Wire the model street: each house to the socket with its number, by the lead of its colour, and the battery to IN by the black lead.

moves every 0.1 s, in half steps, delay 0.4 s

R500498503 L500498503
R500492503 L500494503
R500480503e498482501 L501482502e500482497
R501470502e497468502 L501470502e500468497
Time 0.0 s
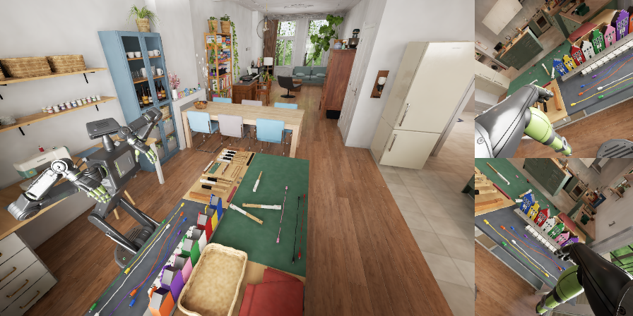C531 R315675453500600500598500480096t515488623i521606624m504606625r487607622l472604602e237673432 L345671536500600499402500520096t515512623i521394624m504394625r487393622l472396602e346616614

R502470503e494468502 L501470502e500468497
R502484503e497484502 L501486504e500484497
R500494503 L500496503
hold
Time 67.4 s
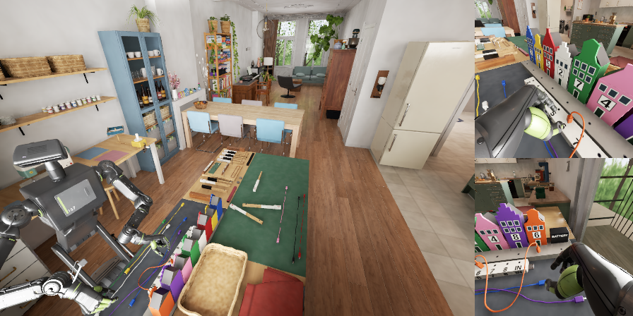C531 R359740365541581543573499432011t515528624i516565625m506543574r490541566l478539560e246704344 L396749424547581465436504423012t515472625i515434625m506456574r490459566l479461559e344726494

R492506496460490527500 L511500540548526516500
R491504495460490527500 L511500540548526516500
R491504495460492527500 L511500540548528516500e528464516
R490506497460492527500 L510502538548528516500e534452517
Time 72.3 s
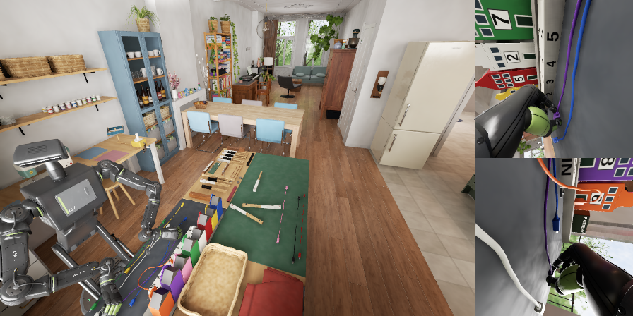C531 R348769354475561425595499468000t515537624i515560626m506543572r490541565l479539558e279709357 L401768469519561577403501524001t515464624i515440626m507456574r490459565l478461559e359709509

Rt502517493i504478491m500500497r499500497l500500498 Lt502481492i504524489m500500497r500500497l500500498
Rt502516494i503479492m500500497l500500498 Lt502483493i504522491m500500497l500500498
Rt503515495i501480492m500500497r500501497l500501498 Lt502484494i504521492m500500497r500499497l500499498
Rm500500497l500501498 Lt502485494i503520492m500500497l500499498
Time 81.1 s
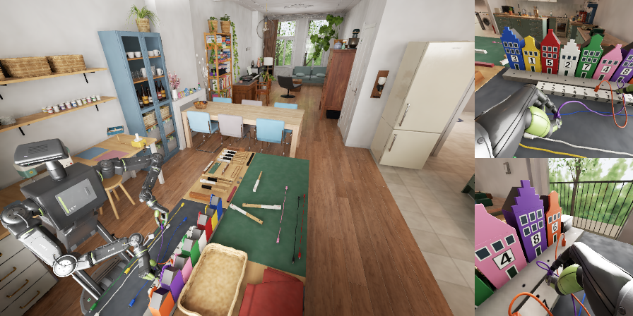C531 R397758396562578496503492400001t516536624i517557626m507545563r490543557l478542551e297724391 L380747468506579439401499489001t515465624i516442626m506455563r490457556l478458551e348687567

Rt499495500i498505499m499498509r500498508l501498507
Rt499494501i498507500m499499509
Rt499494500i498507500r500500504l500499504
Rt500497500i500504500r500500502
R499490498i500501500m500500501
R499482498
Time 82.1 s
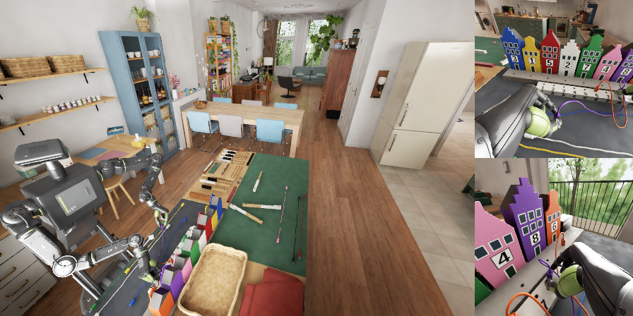C531 R397758395562578496503492400010t515529624i515565625m506544574r490540566l478539560e297724391 L380747468507579439401499489001t515465624i516442626m506455563r490457556l478458551e348687567

hold
R497492500t500504500i500496500
R497488502
Rt500504500i500496500
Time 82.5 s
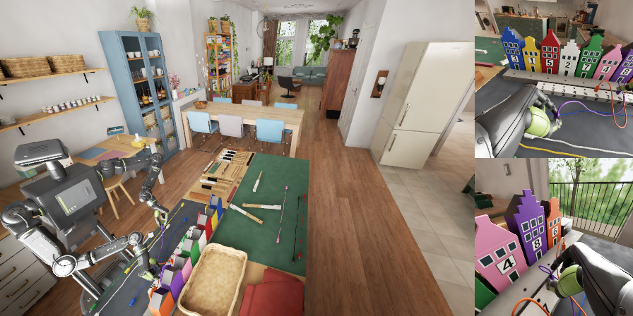C531 R397754395562578496503492400009t515530624i515565625m506544574r490540566l478539560e298723391 L380747468507579439401499489001t515465624i516442626m506455563r490457556l478458551e348687567

R497496500t500504500i501495500
R497500500
R496502498t500504500i501495500
R496504498t500504500i500495500
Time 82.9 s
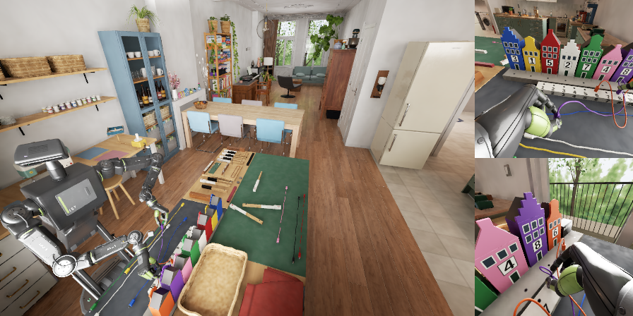C531 R397753396562578496503492400004t515533624i516561625m506544574r490540566l478539560e298723391 L380747468507579439401499489001t515465624i516442626m506455563r490457556l478458551e348687567

R498504497t500504500i500495500e502496496
Ri500495499
Rt500503499
Rt500508497i501491497m500500497r500500498l501501498
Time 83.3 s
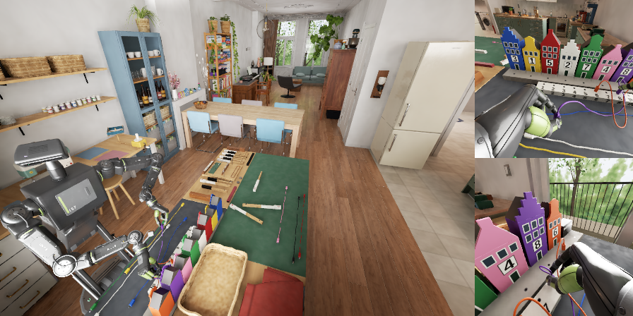C531 R397753396562578496503492400000t515537624i517556626m506544574r490540566l478539560e298723391 L380747468507579439401499489001t515465624i516442626m506455563r490457556l478458551e348687567

Rr500500497
R496502498m500500497l501500497
Rm500500497r500500497l500500497
Rm500500497r500500497
Rm500500497r500500497l501500498
Rt500510497i502490496m500500497r500501497l501501498
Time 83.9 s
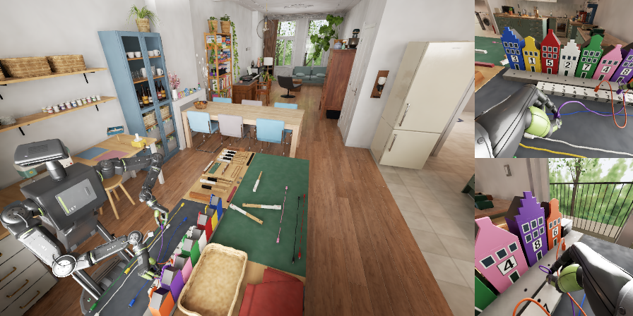C531 R397754395562578496503492400000t516538624i516553626m506544572r490540564l479540558e298722390 L380747468507579439401499489001t515465624i516442626m506455563r490457556l478458551e348687567

R497506500t501516494i503484493m500500497l500501498
R496510501t502521492i504480491m500500497r500501498l500501498
R494514502t501516494i503484493m500501498r500501498
R494522502t500512496i502489496
R492528503t499507498i500493498m500500501r500501501l500500501
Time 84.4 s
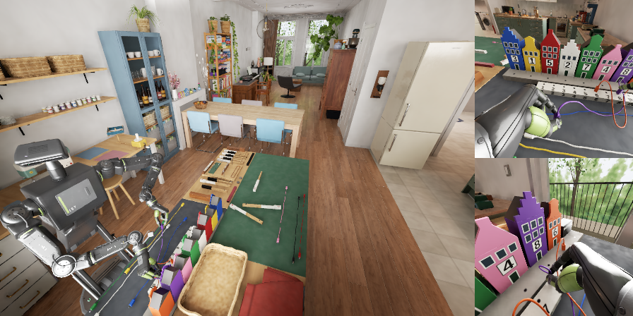C531 R397754395562578496503492400000t516538624i516553626m506544567r490540560l479540554e298722390 L380747468507579439401499489001t515465624i516442626m506455563r490457556l478458551e348687567

R491532502t498509498i499491497m500499502r500500502
R491536502t499509497i501488496m500499502
R493536501t499511496i502486495
Rt498512496i502485494
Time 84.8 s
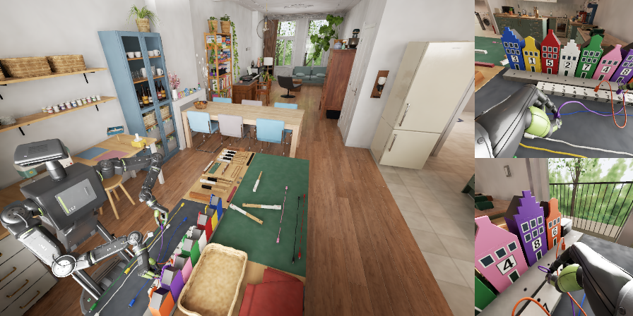C531 R397754396563578496503492400000t518539624i519553626m506545564r490542557l479541552e297723390 L379747468507579439401500489001t515465624i516442626m506455563r490457556l478458551e348687567

R493526501t498512496i502483494
R496514498t498513495i502482493m500501499r500500499 Lt503488496
R499500496t498514494i501481492l500500499
R501488494t497515494i499480492r500501499
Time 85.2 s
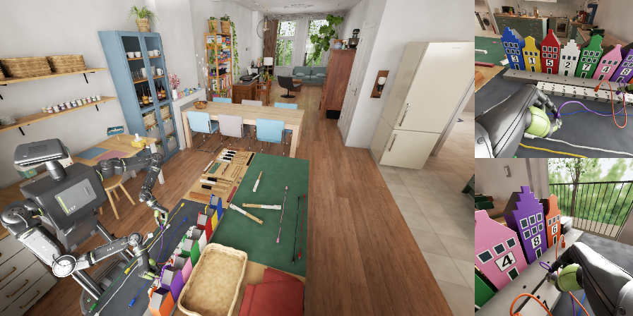C531 R397756396564577495503491400000t519541624i517555627m506544566r490542559l478541554e297724391 L379747468507579439401500489001t515465624i516442626m506455563r490457556l478458551e348687567

R499482496
R495484497t499517493i500481491m500500498r499501499l501501499
Rt501519492i503479490r499501498
Ri503481491l500501499 Lt501488496
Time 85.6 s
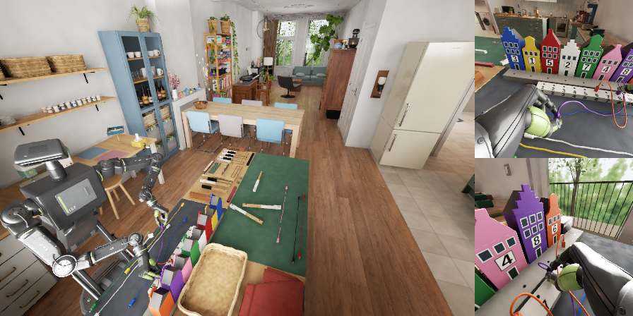C531 R397756396562578496503492400000t520542624i522553626m506545566r490542559l478541553e297724391 L380747468506579439401499489001t516465624i516442626m506455563r490457556l478458551e348687567

Ri502484492m500500499l500500499
Rl500500499
Rt503512495i502491495m500500502r500499501l501499501
R495494497t502499499i499505500m500499507r500499504l501498505
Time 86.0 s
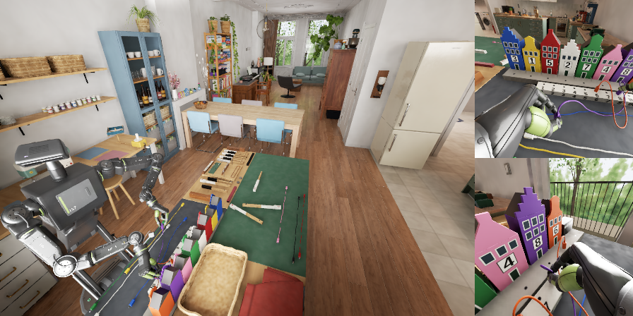C531 R398755396562579496504492400000t515541624i518548624m506545564r490543557l479542552e297723391 L380747468506579439401499489001t516465624i516442626m506455563r490457556l478458551e348687567

R495494497t501490500i497515501m500499508r501497507l500499505
Rt501489501i497517502m500499508r500498507l500499503
Rt500490501i497515501m500500502l500500502
Rt500496500i499505500m500500502r500500502
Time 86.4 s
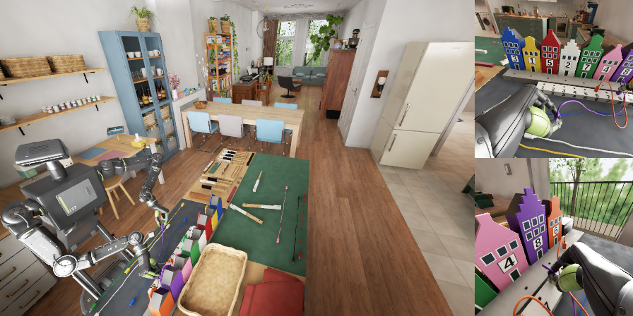C531 R398755396562578496503492400000t514541624i518548624m506545564r490543557l478542551e297723391 L380747468506579439401499489001t516464624i516442626m506455563r490457556l478458551e348687567

Rt500499500r500500502l500500502
Ri500498500
hold
R494496502l501500501 Lt500488496
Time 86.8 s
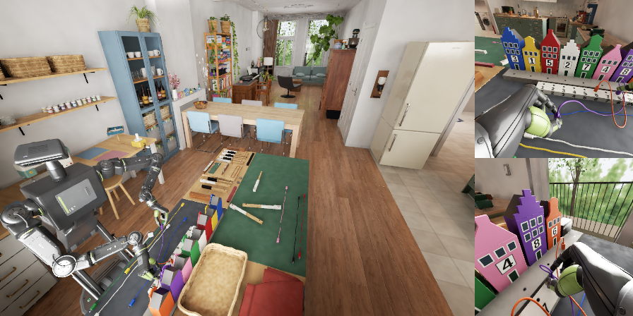C531 R397754395562578496503492400008t515530624i515565625m506543573r490540564l478540556e297723391 L379747468507579439401500489001t516464624i516442626m506455563r490457556l478458551e348687567

R488488504
R480478503 L497496500
R466462502l500499501e489500476 L497490500
R452450500e483500465 L498484497
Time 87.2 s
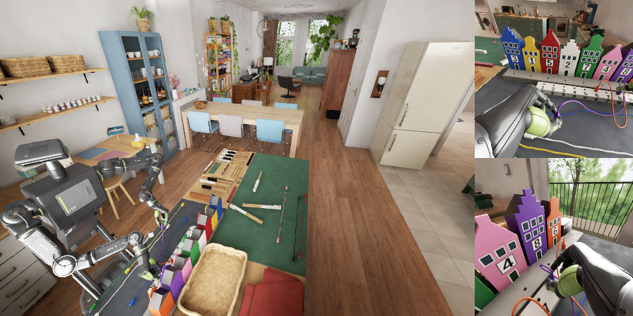C531 R397754396562578496503492400010t515529624i515565625m506543574r490540566l478540558e297723391 L380747468506579439401499489001t516464624i516442626m506455563r490457556l478458551e348687567

R440446489500496500500 L498480481499498498500
R435450472501490502500 L499478463
R435464447503480500500 L502480438500496500500
R436482426504474502500e415492409 L505484417501494502500e553516415
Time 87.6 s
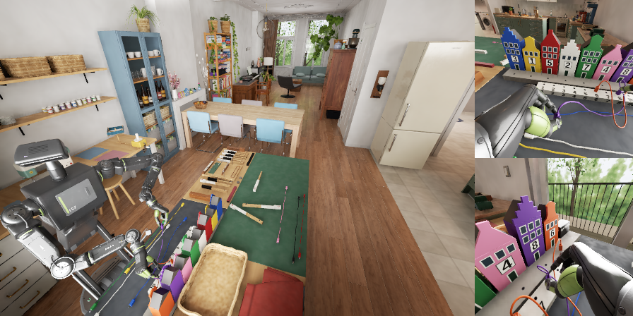C531 R393750397562578496503492400009t515529624i515564625m506543574r490540566l479539559e296723388 L380746468506579439401499489001t515464624i516442626m506455563r490457556l478458551e348687567

R441494409504468502500e399480401 L506488398502492499500e555518393
R443500399504464502500e387470406 L506490388502492499500e548522378
R442504398503464500500e382458415 L507492383500492500500t501487496i502513495e538524373
R443504399503464500500e385446425 L507492383500492500500t501489497i502512496e526520372
